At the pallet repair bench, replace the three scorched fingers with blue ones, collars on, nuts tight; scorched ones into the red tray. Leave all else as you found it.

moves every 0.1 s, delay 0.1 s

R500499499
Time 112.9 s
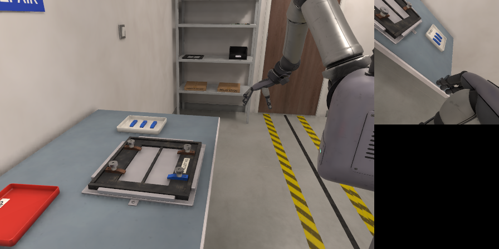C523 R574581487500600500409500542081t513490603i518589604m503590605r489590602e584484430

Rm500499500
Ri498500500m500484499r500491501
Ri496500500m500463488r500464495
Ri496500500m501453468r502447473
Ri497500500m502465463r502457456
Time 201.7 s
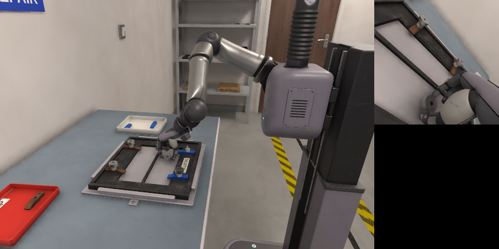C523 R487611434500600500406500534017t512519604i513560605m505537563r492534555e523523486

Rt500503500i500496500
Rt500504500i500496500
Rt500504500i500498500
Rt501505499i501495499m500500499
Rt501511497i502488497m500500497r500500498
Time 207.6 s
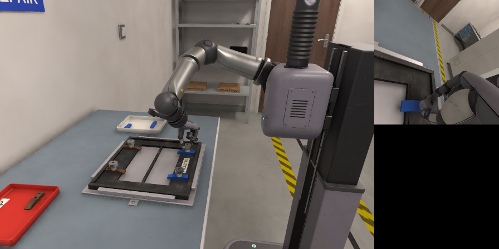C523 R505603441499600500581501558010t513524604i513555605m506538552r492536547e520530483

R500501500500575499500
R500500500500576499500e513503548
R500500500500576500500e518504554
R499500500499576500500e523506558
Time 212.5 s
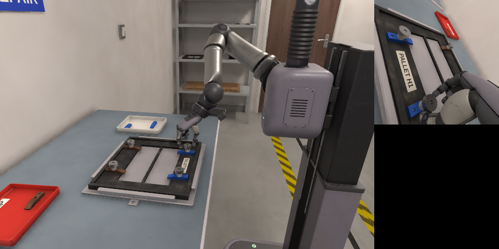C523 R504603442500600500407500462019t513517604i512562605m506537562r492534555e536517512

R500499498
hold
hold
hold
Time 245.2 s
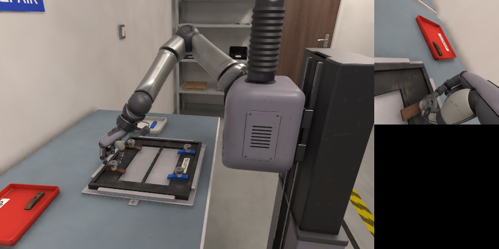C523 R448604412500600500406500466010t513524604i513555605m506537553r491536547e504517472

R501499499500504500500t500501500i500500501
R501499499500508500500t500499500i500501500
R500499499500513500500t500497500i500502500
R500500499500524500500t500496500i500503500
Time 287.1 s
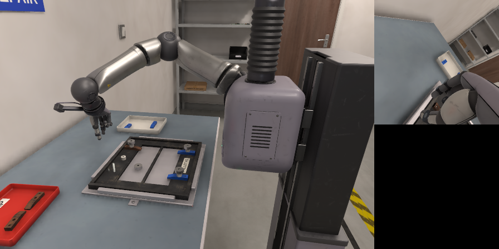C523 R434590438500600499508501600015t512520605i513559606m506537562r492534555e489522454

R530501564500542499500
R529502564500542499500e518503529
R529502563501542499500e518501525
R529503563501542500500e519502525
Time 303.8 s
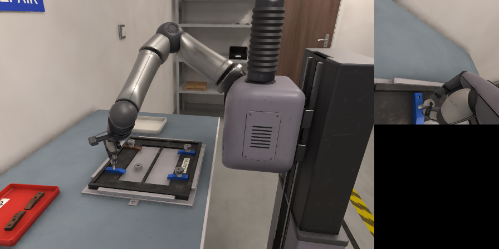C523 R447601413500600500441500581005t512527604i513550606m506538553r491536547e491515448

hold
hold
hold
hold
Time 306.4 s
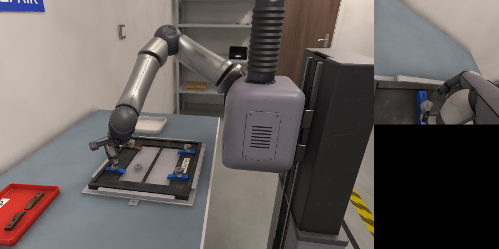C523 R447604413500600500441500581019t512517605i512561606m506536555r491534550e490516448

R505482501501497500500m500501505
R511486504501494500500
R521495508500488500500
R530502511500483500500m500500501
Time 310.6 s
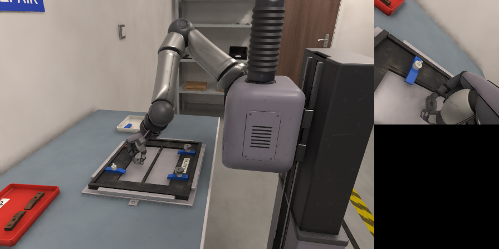C523 R465604420500600500416500555011t512522604i514553605m506537555r491535549e500512462

R453475480500454500500
R450486480500450500500e505508515
R462494485500462501500
hold
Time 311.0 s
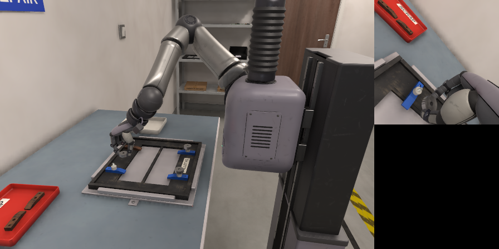C523 R453596414501600500402501518011t512522604i514553605m506538553r491536548e505510466

hold
hold
hold
R500500499
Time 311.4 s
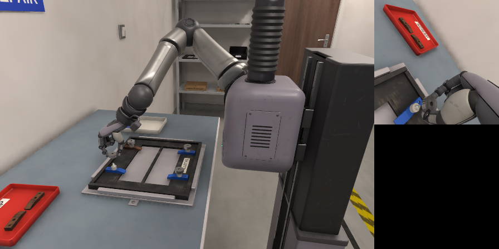C523 R447596412500600500400500498011t512522604i514553605m506538553r491536548e504512468

R500502499
R500504499t503517495r500501499
R500507499501500500500
R499509499
R499509499
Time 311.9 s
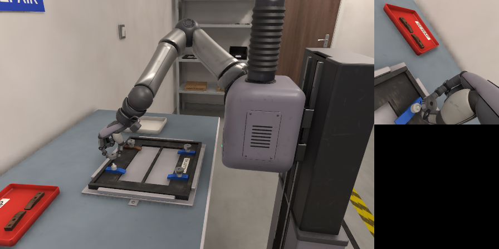C523 R447597412500600500400500498011t513522604i514553605m506538553r491536547e504513468

R500509499
R500507499
R501506499
R500504499
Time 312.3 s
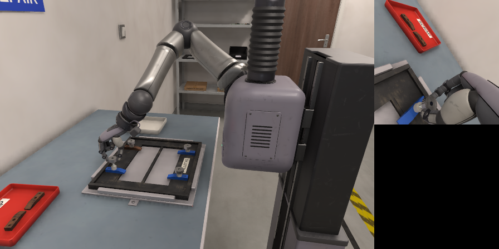C523 R447600412500600501400500498011t513522604i514553605m506538553r491537547e502514467

R500503499
R500502499
hold
hold
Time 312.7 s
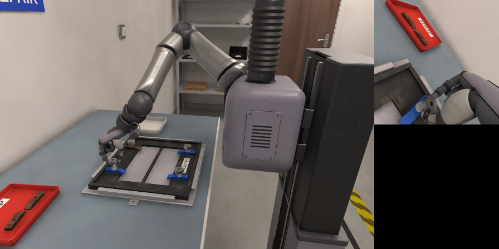C523 R447602412500600501400500498011t513522604i514553605m506538553r491537547e501515467

R501500499
hold
hold
R500501499
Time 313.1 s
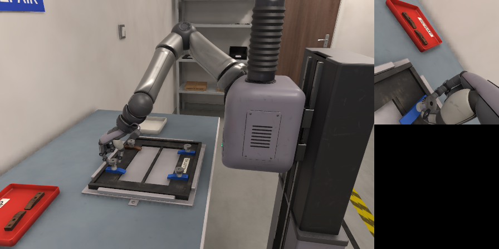C523 R447602412500600501400500498011t513522604i514553605m506538553r491537547e501515467

R500502499
R500504499
hold
R500502499501504500500
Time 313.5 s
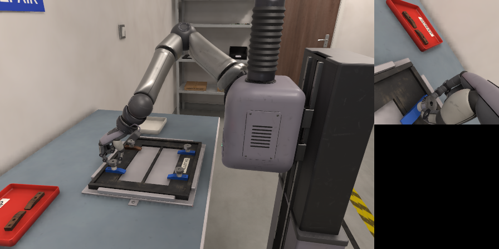C523 R447603412500600500400500498011t513522604i514553605m506538553r491537547e501515467

R500501499501509500500
R500500499500518500500
R500500500500529500500
R500500500500545500500
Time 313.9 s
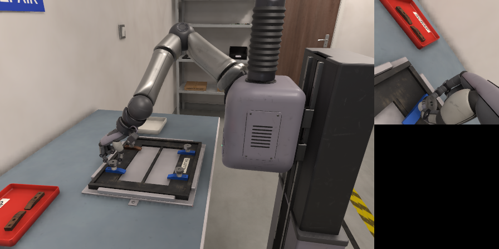C523 R447603412500600501400500510011t513522604i514553605m506538553r491537547e499515465

R500501500500559500500t504517495i501485495
R500501500500568500500
R501500500501572500500
R501500500501574500500
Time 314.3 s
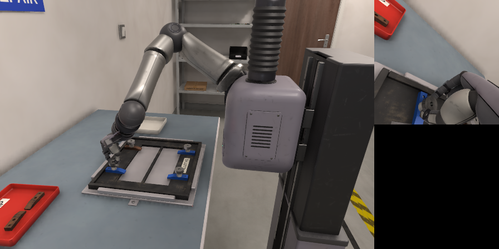C523 R447603413501600500425501566011t514521604i513553605m506538553r491537547e493515454

R501500499501574499500
R501500499500574500500
R501500499500574500500
R501501499500575500500
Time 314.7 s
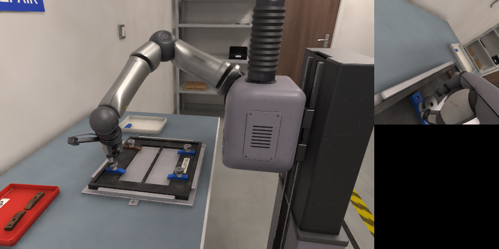C523 R447603413501600500496501600011t513521604i513553605m506538553r491537547e486520442

R501501498500575499500
R501500498500575499500
R500500498500574500500
R500500499500574500500
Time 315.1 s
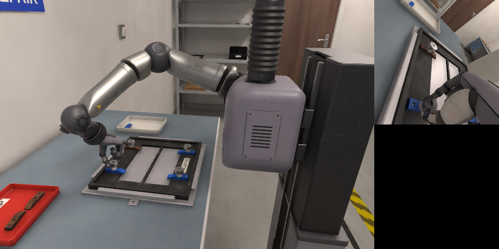C523 R448603412500600499570500571011t514522604i513554605m506538553r491537547e482528439

R500501499500574500500
R500501499500575500500
R499501499500575500500e510513544
R499500499500575500500e516516555
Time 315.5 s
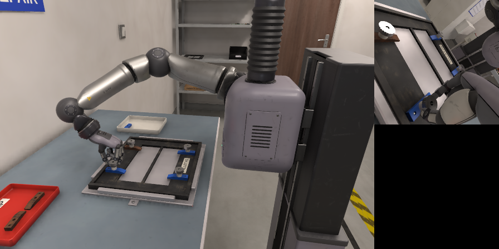C523 R448603412499600499600501508011t514522604i513554605m506538553r491537547e482533445

R499500500499575500500e523517562
R499500500499575500500t501517495
R499500500499575500500e535501556
R499500500499575500500e538495550
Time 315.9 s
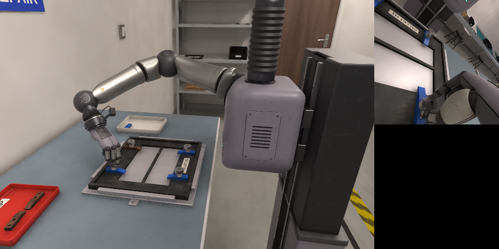C523 R448603412499600500567501426011t514523604i513554605m506538553r491537547e488537462

R499500500499572500500
R499500499499558500500
R500500499499540501500
R500500499499523501500
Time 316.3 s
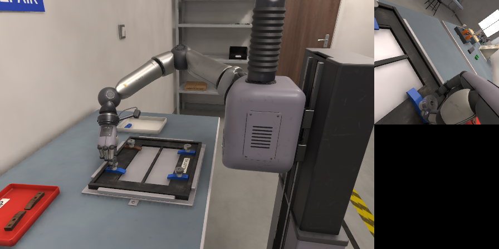C523 R447603412500600501500501400010t513523604i513554605m506538553r491537547e499534476

hold
hold
hold
hold
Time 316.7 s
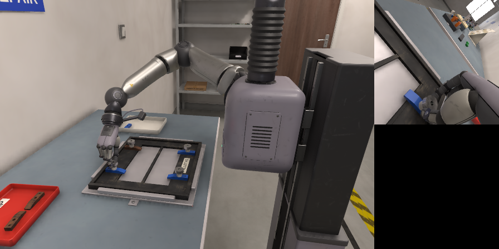C523 R447603412499600500486500401011t513523604i513554605m506538553r491537547e502531478

hold
R500500499500498500500t501508498i502491498
R500500499500495500500t500501500i500499500
R500500499500491500500t500499500i500501500
R500501499500486500500t500498500i500503500
R500501500501476500500t500497500i500503500
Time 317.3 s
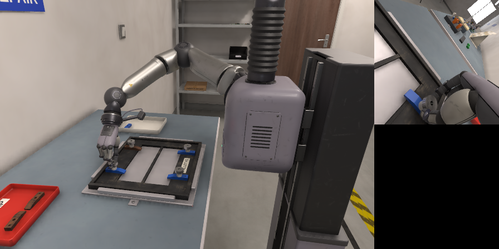C523 R447603412499600500490500400013t513521604i513556606m506538553r491537547e501532478

R500500499501465500500t500495500i500506500m500499502r500499502
R500499499501451500500m500499506r500499504
R500499499500440499500t500498500i500503500m500498506r500499504
R500499499500433499500m500500505r500499505
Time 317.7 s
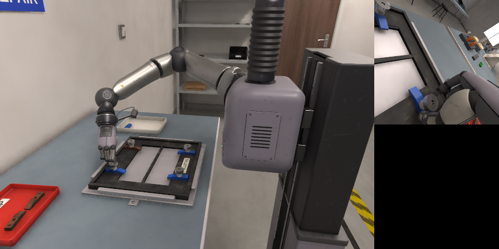C523 R447604412499600501516501401019t513518604i513560606m506537554r491536548e496536474

R501499499499431499500m499500504r500499504
R501498499500430499500r500499504
R502498499500429499500m500500502
R502498499500429500500
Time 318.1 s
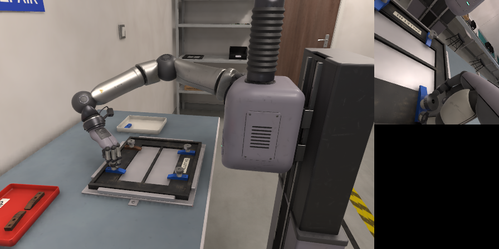C523 R447604412499600500583501444020t513516604i513562606m505536561r491534554e486540461

R501499499500429500500
R501499499501430500500e491488465
R501499499501430500500e495476466
R501498499501429500500
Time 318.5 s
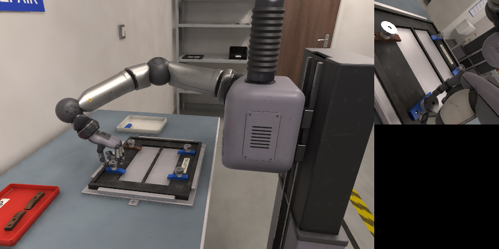C523 R447604412499600499598501518020t513516604i513562606m506536562r491534555e481540448

R501498499501429500500
R501498500501429499500
R501499500500430499500
R501499500500430499500
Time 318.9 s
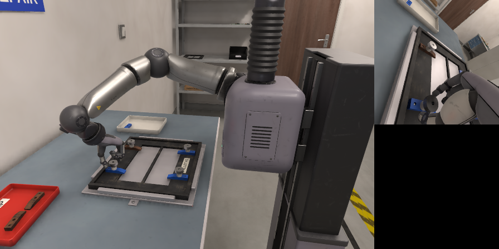C523 R447603412499600500558501582020t513516604i513562606m506536562r491534555e482532442

R501499499500430500500
R501499499500429500500
R501499499500429500500
R501499499500429500500
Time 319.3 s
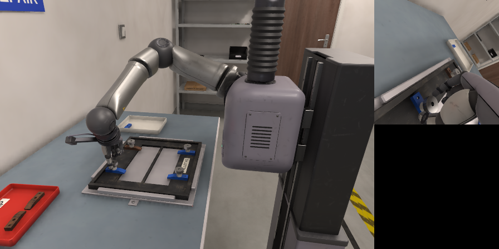C523 R447604412500600499484501599020t513516604i513562606m506536562r491534555e485525446

R501499499500430500500
R501499499500430501500
R501499498500429501500
R502499498500429501500
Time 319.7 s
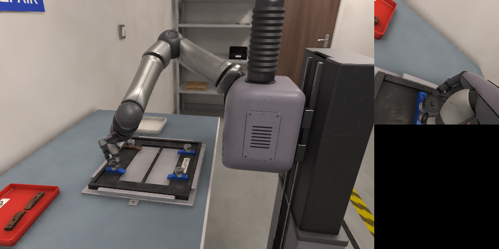C523 R447604413501600499420501559020t513516604i513562606m506536562r491534555e492520458

R502498499500432501500
R501498499500445501500
R500498499500461501500
R500499498500478501500
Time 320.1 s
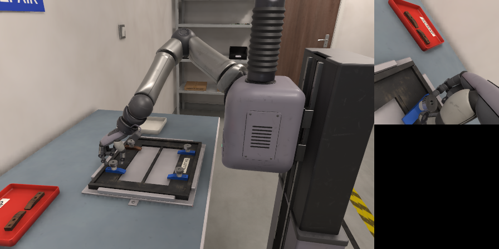C523 R447603413501600500400500490020t513516604i513562606m506536562r491534555e502520472

hold
hold
hold
hold
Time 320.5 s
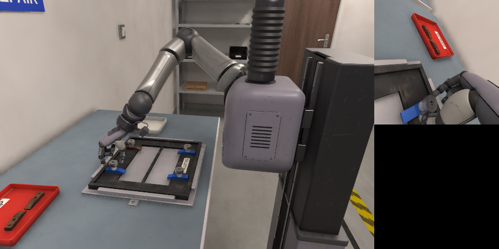C523 R447603412500600500404500471020t513516604i513562606m506536562r491534555e504520474

R500499499500501500500t499504500i500494499
R501499499500503500500
R501499499501504500500t500504500i500494500
R501500499501505500500t500504500i500496500
R501500499500507500500t500504500i500498500
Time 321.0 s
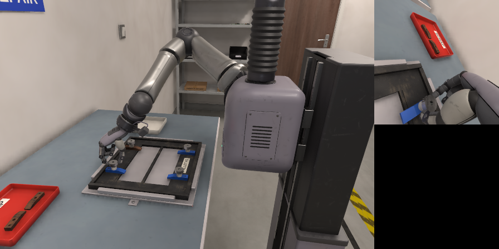C523 R447603412500600500404500473014t513520604i513557605m506536562r491534555e504520473

R501500499500511500500t500501500i500501500
R501500499500520499500t501505499i501493498e492502494
R500500499500531499500t502511497i502486496m500500498r500500497
R500500499500546500500t502515495i503481494m500500497
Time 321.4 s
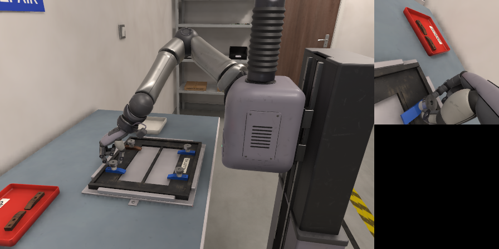C523 R448603412500600500401500484012t512522604i513557605m506536562r491534555e503520472

R500500499500558500500
R500499499501567501500t502515496m500500497r500500498
R501499499501570500500r500500498
R501499499501572500500t502517495i501485495m500500497r500500498e471510455
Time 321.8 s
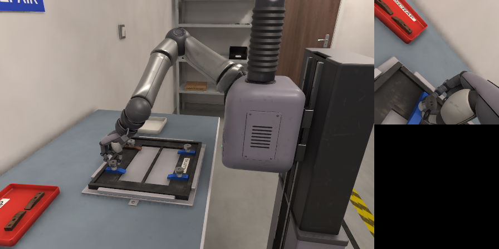C523 R447603413501600499408501539010t512522604i514554605m506536559r491534552e495519462

R501499498501572500500
R501499498501572500500t504517495m500500497r500501498
R501499498501572500500
R501500499500572500500
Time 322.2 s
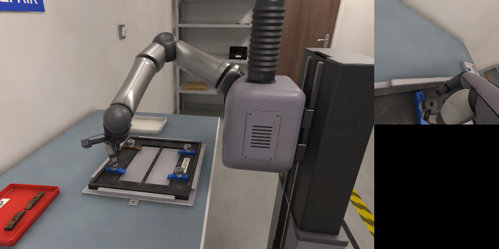C523 R447603413501600500463501593010t512522604i513554605m506536556r491534550e487523449

R500499499500572500500m500501498r500501498
R500500499500572500500e491518485
R500500499501572500500
R500499499501572500500
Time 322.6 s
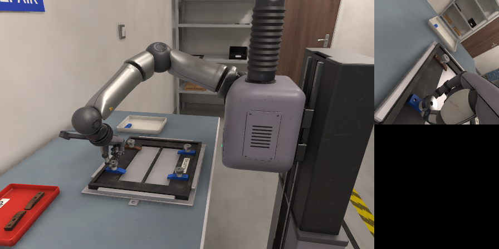C523 R448603412500600499540500592011t513522604i513554605m506537553r491536548e482529442

R499499499500572500500e498512506
R499499500500572500500e500513517
R499500500500572500500
R499500500500572500500
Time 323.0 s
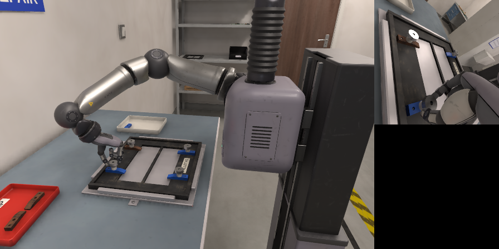C523 R448603412500600500593500536011t513523604i513554605m506537553r491536547e481534442

R499499501500572500500e513506544
R500499501500572500500e519508553
R500500501500572500500
R500500501500573500500t501515496e532504558
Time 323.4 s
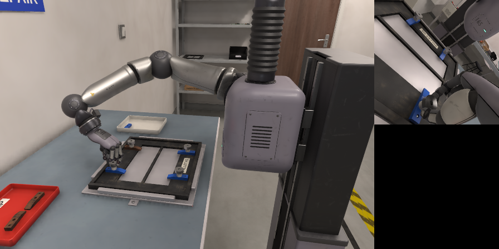C523 R448603412500600500595500469010t513523604i513555605m506537553r491536547e484536455

R500499501500573500500
R500499501500573501500
R500499501500570501500
R500499500499556501500
